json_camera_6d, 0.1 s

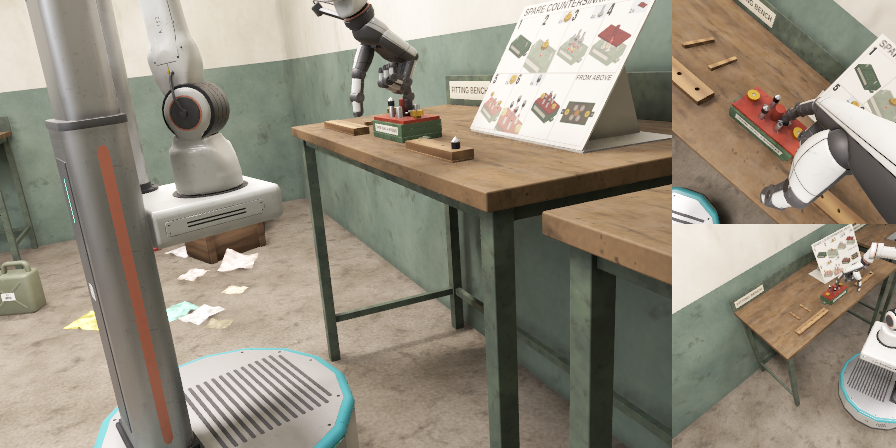R 103 -262 1273, -3 95 31, 88 -13 46, 80, tips 21 6 177, 42 157 172, 8 57 91, -14 54 84, -31 53 77. Base. Camera 1058, -11 -95 -28
{"arm": {"position": [0.103, -0.262, 1.273], "rotation": [-0.481, -0.284, 0.830, 0.876, -0.127, 0.465], "gripper": 0.080, "thumb": [0.021, 0.006, 0.177], "index": [0.042, 0.157, 0.172], "middle": [0.008, 0.057, 0.091], "ring": [-0.014, 0.054, 0.084], "little": [-0.031, 0.053, 0.077]}, "base": [0.000, 0.000, 0.000]}

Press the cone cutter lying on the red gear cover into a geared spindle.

{"arm": {"position": [0.105, -0.260, 1.271], "rotation": [-0.478, -0.281, 0.832, 0.878, -0.117, 0.465], "gripper": 0.079, "thumb": [0.021, 0.006, 0.177], "index": [0.041, 0.156, 0.172], "middle": [0.007, 0.057, 0.091], "ring": [-0.014, 0.054, 0.084], "little": [-0.031, 0.054, 0.078]}, "base": [0.000, 0.000, 0.000]}
